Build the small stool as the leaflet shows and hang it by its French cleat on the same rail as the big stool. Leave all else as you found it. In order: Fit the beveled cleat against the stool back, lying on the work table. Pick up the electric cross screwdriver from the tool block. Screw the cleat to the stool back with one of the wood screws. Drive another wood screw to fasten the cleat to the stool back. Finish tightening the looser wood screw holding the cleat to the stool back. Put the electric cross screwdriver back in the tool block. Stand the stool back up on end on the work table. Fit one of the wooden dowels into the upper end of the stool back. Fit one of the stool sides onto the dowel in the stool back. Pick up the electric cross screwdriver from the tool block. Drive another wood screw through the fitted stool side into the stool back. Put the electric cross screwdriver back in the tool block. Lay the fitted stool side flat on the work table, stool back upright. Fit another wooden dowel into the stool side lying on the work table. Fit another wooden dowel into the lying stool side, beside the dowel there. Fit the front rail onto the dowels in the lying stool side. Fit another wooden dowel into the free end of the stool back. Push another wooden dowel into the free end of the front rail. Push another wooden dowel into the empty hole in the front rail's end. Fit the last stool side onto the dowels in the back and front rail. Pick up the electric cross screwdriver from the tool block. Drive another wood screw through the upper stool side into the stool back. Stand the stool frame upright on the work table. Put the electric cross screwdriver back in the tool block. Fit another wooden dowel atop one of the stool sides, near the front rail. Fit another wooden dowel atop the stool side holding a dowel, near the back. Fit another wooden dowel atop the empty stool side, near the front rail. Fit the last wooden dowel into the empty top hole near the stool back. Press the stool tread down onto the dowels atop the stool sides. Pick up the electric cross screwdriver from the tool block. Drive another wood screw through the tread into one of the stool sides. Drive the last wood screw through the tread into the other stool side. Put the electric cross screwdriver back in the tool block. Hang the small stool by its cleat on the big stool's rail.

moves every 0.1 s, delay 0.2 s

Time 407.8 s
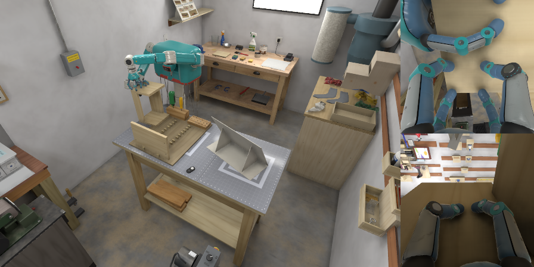C539 R395717664587484453525431569021t500484620i517500621m500519623r481500622e351745758 L376712649506600495597495523056t500535623i534500623m500465623r466500623e444657661

R501523499 L501523498
R501524499
L501524498
Lr497500501
hold
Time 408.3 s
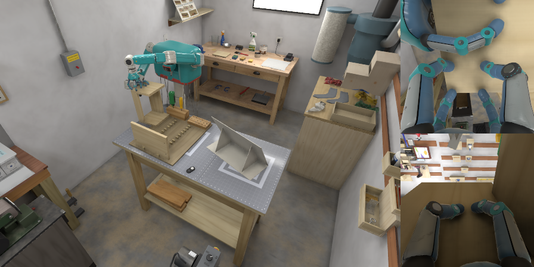C539 R395717664587484453524432569021t500485620i517500621m500519623r481500622e351745758 L376712649506600495597495523056t500535623i534500623m500465623r466500623e444657661

hold
R501519499 L500516499t500503501i507500502m500497500r495500501
R500515499 L500506499t500505501i509500502m500495500r493500501
R500511500 L499487500500501500500t500506501i510500502r492500501
R500507500 L501469501500504500500t500507500i512500501m500494500r491500501e502484507
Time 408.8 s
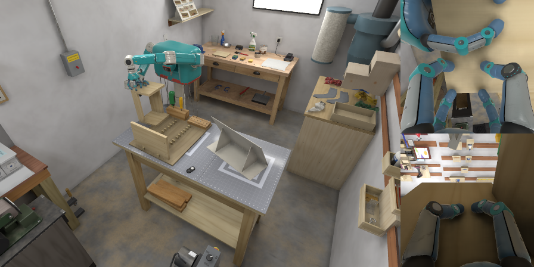C539 R395717664587484453525432569021t500485620i517500621m500519623r481500622e351745758 L376712649507600495597494523056t500535623i534500623m500465623r465500623e444658661

L515464505500508501500t500502500i503500500m500498500r497500500e518474496
L532474509501511501500t500501499i499500499m500498500r500500499e537473482
R501507500 L546486510501513501500e550477474
L552495512502514501500t500501500i499500499m500498500r500500499e555482474
L556499515502514501500t500501500r499500500e556486478
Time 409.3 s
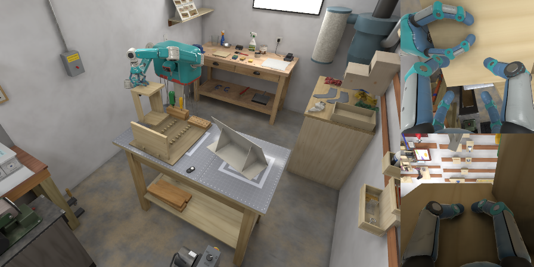C539 R395717663587486453525431568021t500484620i517500622m500519623r481500622e350745758 L385700652506600495599495510068t500541623i543500624m500460623r458500623e451649659

L558500515502514500500t500502500i502500499m500497500r498500500
L559500515501514500500t500502500i502500500
L559500515502514500500t500503500i503500500m500497500r497500500
L558500514502514500500
L557501514502514500500t500503500i503500500m500497500r497500500e554500498
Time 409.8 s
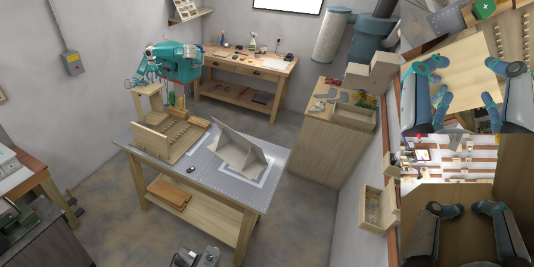C539 R395717663587486453525431568021t500484620i517500622m500519623r481500622e350745758 L415699659503600496599497484073t500543623i543500623m500457623r457500623e482642648

L551508513501514500500i502500500m500498500
L541517510501514500500i502500500m500498500r498500500
L525531506502513500500
L511541502502512500500
L503537500501510500500
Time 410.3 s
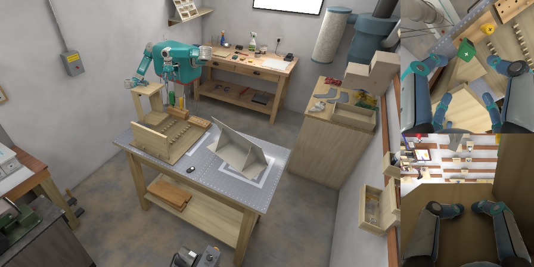C539 R395717664587486453526431568021t500484620i517500622m500519623r481500622e350745758 L442705666500600498591499459079t500546623i546500623m500454623r454500623e509644647

L501525500501506500500
L500512500500503500500
L500504500
hold
hold
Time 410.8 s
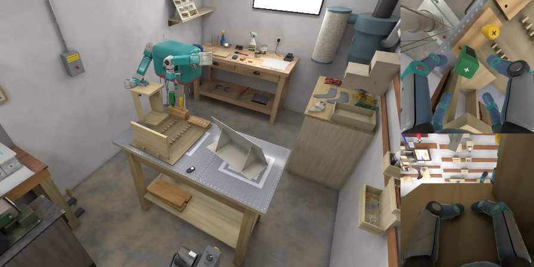C539 R395717663587486453526431568021t500484620i517500622m500519623r481500622e350745758 L443719666500600500585500447080t500546623i547500623m500453623r454500623e510651643

hold
hold
L500499499
L500500499
L500500499
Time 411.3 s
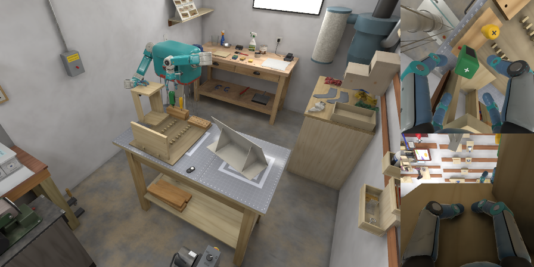C539 R395717663587486453525431568021t500484620i517500622m500519623r481500622e350745758 L443719666500600500585500447080t500546623i547500623m500453623r454500623e510651643

hold
hold
hold
L499503500500495500500e498498501
L499508500500489500500t500497500i497500500m500503500r503500500
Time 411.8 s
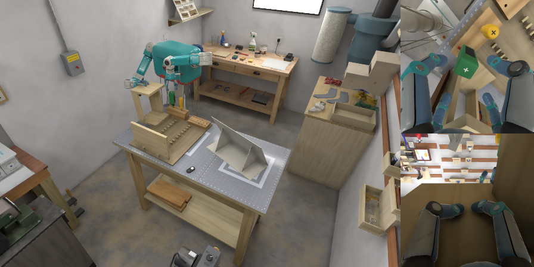C539 R395717663587486453525431568021t500484620i517500622m500519623r481500622e350745758 L443719666500600500585500447080t500546623i547500623m500453623r454500623e510651643

L498515501500483500500t500491499i488500499m500513499r513500499
L498522501501479500500t500497500i497500500m500503500r503500500
L498527500501484500500t500494499i492500499m500508499r508500499
L499529500500492500500t500484497i479500495m500521495r521500495
L500530500t500497500i495500500m500504500r504500500
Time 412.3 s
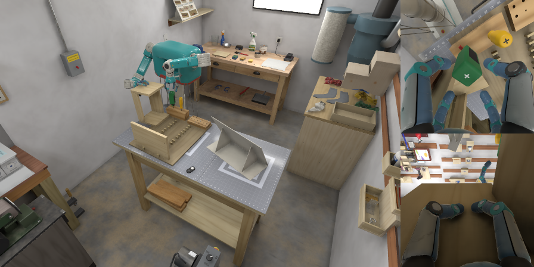C539 R395717663587486453525431568021t500484620i517500622m500519623r481500622e350745758 L442728666500600500596500472067t500541623i540500623m500460623r460500623e507653642

L501530500t500491499i488500498m500512498r512500498
L501529500t500505501i508500502m500491502r491500502e492514495
L500527500t500504501e492514495
L500521500t500506501i509500502r491500502e494511496
L500514500t500496501i496500501m500504501r504500501
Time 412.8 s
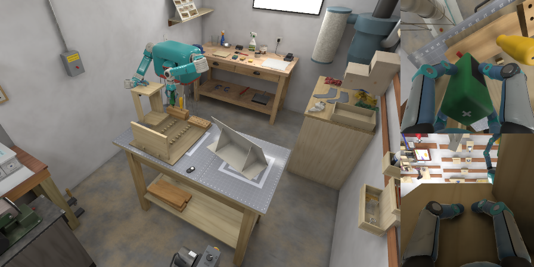C539 R395717664587486453525431568021t500484620i517500622m500519623r481500622e350745758 L442744667501600500597500475050t500533622i530500622m500469622r470500622e503661639

L500506499t500489500i488500500m500511500r511500500
Lt500488500i488500500m500512500r512500500
Lt500496499i494500499m500505499r506500499
L500499500t500486494i478500490m500520491r520500491
Lt500474485i463500476m500534478r534500478
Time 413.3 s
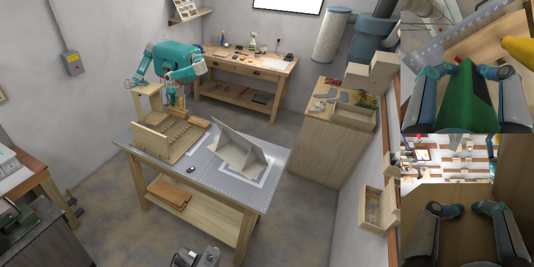C539 R395717664587486453525431568021t500484620i517500622m500519623r481500622e350745758 L442749667500600500597500475040t500527624i527500624m500474623r474500623e501665637

Lt500476487i465500478m500531481r532500480
Lt500474485i463500475m500534478r534500477
Lt500471482i460500470m500537474r537500473
Lt500469480i457500466m500540470r540500469
hold
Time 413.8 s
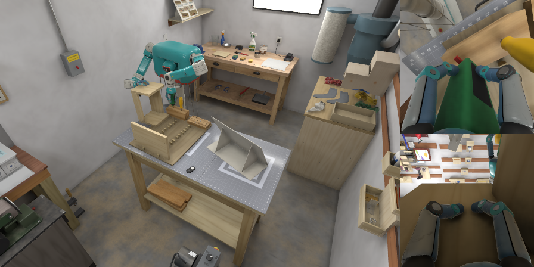C539 R395717663587486453525431568021t500484620i517500622m500519623r481500622e350745758 L442750667501600500597500475035t500525622i525500622m500476621r476500622e501665637

L500497500
L500492500
L500485500
L500474500
L500463500
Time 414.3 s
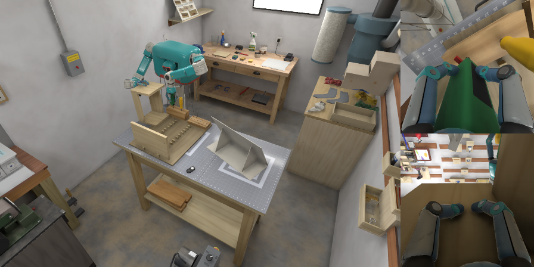C539 R395717663587486453525431568021t500484620i517500622m500519623r481500622e350745758 L442748667500600500597500475035t500525622i525500622m500477621r477500621e501665638

L500457500
L502454499
L506451497500499500500
L511448495500498500500e524477514
L516445493500498500500e529479516
